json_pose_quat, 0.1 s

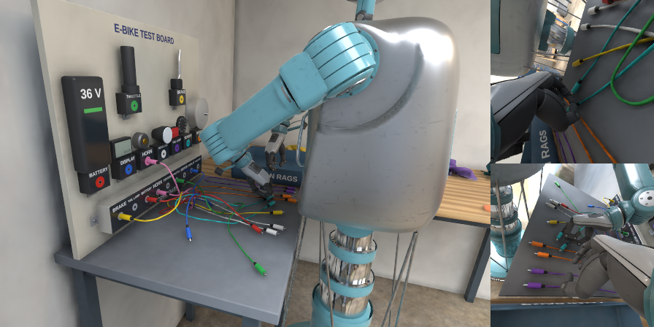R 317 -214 88, -18 -13 -97, 25 95 -17, 12, tips 17 28 106, 18 66 108, 6 43 74. L 322 -98 20, -2 -41 -91, 100 -5 0, 0, tips 17 -41 107, 20 -52 108, 7 -44 69. Base. Camera -46 750 429, 44 -84 -30, -88 -47 4
{"right": {"position": [0.317, -0.214, 0.088], "rotation": [0.081, -0.132, -0.985, 0.077], "gripper": 0.012, "thumb": [0.017, 0.028, 0.106], "index": [0.018, 0.066, 0.108], "middle": [0.006, 0.043, 0.074]}, "left": {"position": [0.322, -0.098, 0.020], "rotation": [0.145, 0.708, 0.674, -0.154], "gripper": 0.000, "thumb": [0.017, -0.041, 0.107], "index": [0.020, -0.052, 0.108], "middle": [0.007, -0.044, 0.069]}, "base": [0.000, 0.000, 0.000]}

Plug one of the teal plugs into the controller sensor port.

{"right": {"position": [0.316, -0.214, 0.088], "gripper": 0.013, "thumb": [0.017, 0.027, 0.107], "middle": [0.006, 0.044, 0.075]}, "left": {"position": [0.321, -0.100, 0.021], "rotation": [0.143, 0.712, 0.670, -0.153], "thumb": [0.018, -0.042, 0.105], "index": [0.019, -0.052, 0.107], "middle": [0.007, -0.043, 0.068]}}
